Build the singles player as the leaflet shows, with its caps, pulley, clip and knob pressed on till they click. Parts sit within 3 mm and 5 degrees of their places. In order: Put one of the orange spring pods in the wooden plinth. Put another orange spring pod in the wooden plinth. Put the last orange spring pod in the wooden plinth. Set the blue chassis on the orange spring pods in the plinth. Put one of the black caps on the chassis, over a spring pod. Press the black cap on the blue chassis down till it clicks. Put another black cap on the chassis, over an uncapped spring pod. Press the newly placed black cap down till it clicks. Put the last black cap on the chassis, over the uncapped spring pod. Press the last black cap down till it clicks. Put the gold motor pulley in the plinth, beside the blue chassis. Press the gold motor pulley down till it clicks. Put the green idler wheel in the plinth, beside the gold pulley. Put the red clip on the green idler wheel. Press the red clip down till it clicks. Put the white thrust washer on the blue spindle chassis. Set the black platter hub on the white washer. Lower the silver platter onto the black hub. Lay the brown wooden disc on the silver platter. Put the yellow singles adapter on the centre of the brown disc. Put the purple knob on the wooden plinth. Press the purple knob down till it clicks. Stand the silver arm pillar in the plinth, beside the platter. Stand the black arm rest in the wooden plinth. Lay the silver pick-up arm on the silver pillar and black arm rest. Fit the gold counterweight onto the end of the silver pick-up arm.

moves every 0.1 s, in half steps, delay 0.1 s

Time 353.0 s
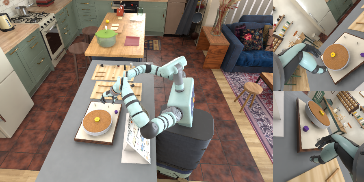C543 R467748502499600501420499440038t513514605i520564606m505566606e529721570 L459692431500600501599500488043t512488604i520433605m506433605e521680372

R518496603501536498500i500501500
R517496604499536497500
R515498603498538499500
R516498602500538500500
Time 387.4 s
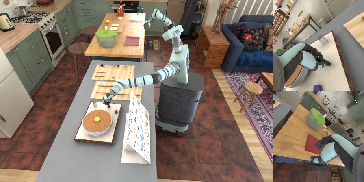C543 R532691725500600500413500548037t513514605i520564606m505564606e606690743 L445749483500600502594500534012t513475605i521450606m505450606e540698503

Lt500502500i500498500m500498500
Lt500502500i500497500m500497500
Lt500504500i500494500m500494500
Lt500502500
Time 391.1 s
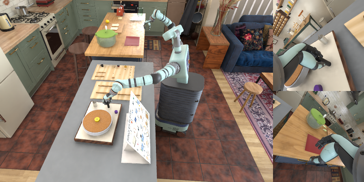C543 R532691725500600500413500548037t513514605i520564606m505564606e606690743 L445749483500600500594500535013t513474605i521448605m506448605e540699503

Lt500494498i499501499
Lt500493498i500503499m500503499
hold
Lt501495499
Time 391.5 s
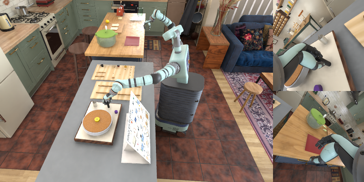C543 R532691725500600500413500548037t513514605i520564606m505564606e606690743 L445749483500600500594500535012t513472604i520447605m505447605e540699503

hold
hold
hold
hold
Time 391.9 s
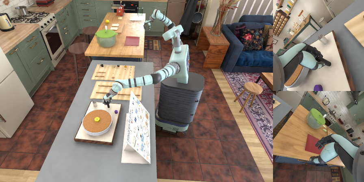C543 R532691725500600500413500548037t513514605i520564606m505564606e606690743 L445749483500600500594500535012t513472604i520448605m505448605e540699503

hold
hold
L502494501
L502492501
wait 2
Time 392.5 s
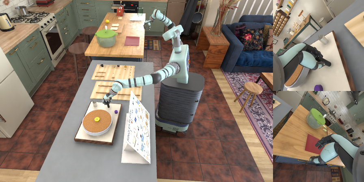C543 R532691725500600500413500548037t513514605i520564606m505564606e606690743 L445748483500600500594500535012t513472604i520448605m505448605e540699503

hold
L506496501498498504500
L508498502496496507500
L508498502497496510500
L506498501498496508500
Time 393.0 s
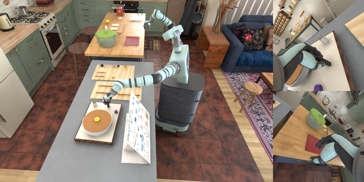C543 R531691725500600500413500548037t513514605i520564606m505564606e606690743 L445748483497600499593503536012t513472604i520448605m505448605e541698502

L505498503t499495498
Lt499496499
L502496501t500499500i500501500m500501500
Lt501500500i500499500m500499500
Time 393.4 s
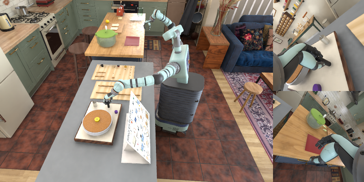C543 R532691725500600500413500548037t513514605i520564606m505564606e606690743 L445749484494600498592506538012t512473604i520448605m505448605e543698501

Lt501501500i500498500m500498500
Lt500502500i500498500m500498500
Lt500503500i500497500m500497500
Lt500504500i500497500m500497500
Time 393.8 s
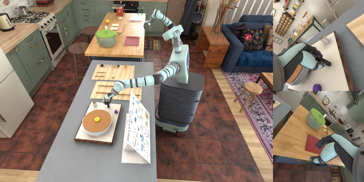C543 R532691725500600500413500548037t513514605i520564606m505564606e606690743 L445749484494600498592506538016t513474605i521446605m505446605e543698501

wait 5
Li499500500
hold
L504494502
L504484502
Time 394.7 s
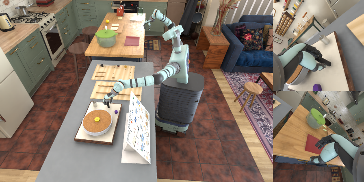C543 R532691725500600500413500548037t513514605i520564606m505564606e606690743 L445749484494600498592506538022t513478605i520443605m505443605e543698501

L504472500
L502460501
L502454501
L504462502
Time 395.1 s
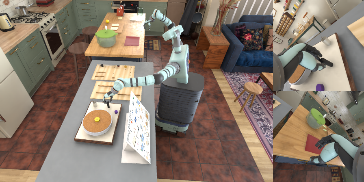C543 R532691725500600500413500548037t513514605i520564606m505564606e606690743 L446745483494600498592506538022t513478605i520443605m505443605e544698501

L504472502
L502484501
hold
hold
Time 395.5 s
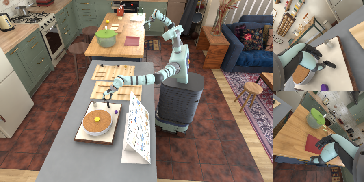C543 R532691725500600500413500548037t513514605i520564606m505564606e606690743 L445738484494600498592506538022t513478605i520443605m505443605e544697501

hold
B501499496
B502495484
B504489469
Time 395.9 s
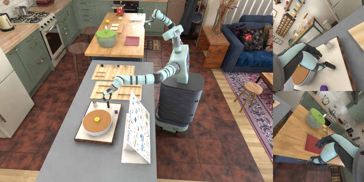C543 R533691726500600500413500549037t513514605i520564606m505564606e606690743 L444738486494600498593506537022t513478605i520443605m505443605e543697502

B506484455
B507480443
B508478435
B508477433
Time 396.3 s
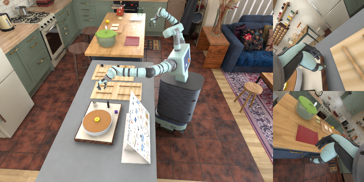C543 R551692748501600500422500562037t513514605i520564606m505564606e624690752 L427738523494600499597506522022t513478605i520443605m505443605e529697521

B507478435
B507480442
L505496496 B506484452
B504489466
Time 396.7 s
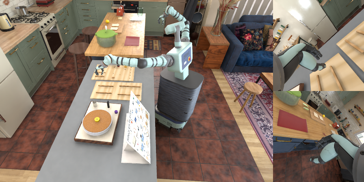C543 R579692769500600500434500576037t513514605i520564606m505564606e652690759 L415738572494600500600506504022t513478605i520443605m505443605e514697551

B502494482
B502497490
B505496483
B508492468
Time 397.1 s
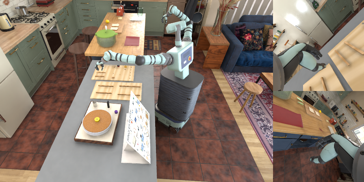C543 R588691774500600500439500579037t513514605i520564606m505564606e662690761 L412738587494600501600506498022t513478605i520443605m505443605e510697563

B512487454
B515484443
B516482436
B516482434
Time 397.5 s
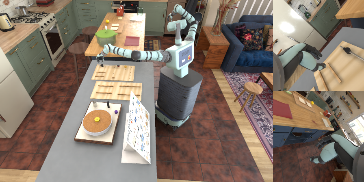C543 R610692787501600500452501588037t513514605i520564606m505564606e679690762 L408738629494600501598506482022t513478605i520443605m505443605e501697587

B516483436
B514485443
B511488455
B508492469
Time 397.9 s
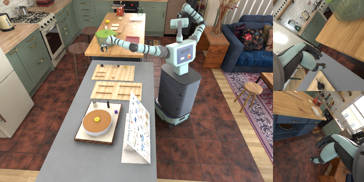C543 R639692798500600500469500595037t513514605i520564606m505564606e703690760 L411738679494600502593506465022t513478605i520443605m505443605e495697622

B504496485
hold
hold
hold
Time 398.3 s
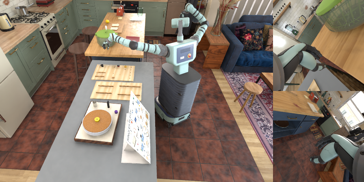C543 R646692799500600500473500596037t513514605i520564606m505564606e711690759 L414738690494600503592506461022t513478605i520443605m505443605e495697632

hold
hold
hold
hold
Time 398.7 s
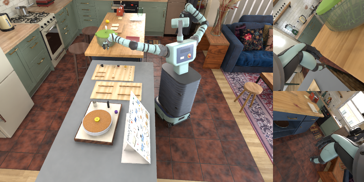C543 R645692799500600500473500596037t513514605i520564606m505564606e710690759 L413738690494600503592506461022t513478605i520443605m505443605e495697633

hold
L504496493500494500500t500499500
L504496488500488500500t500494499i500502500m500502499
L506496480500482500500t500498500m500502500
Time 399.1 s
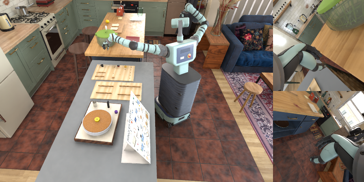C543 R645691799500600500473500596037t513514605i520564606m505564606e710690759 L413738689494600503593506464022t513478605i520443605m505443605e495697632

L508496472501474498500t500497500i500501500
L508496464501468498500t500502500
L507496461500464500500
L507496461500462500500
